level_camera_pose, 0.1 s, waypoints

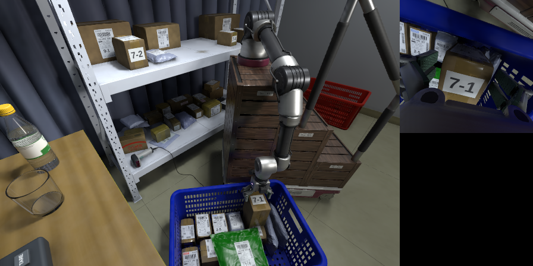R 297 883 572, 1 100 -2, 99 0 11, 112. Camera 1179, -1 61 79, 100 1 0
R574721393501600498599500511112

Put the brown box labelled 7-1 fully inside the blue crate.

R574713393500600499599501511112
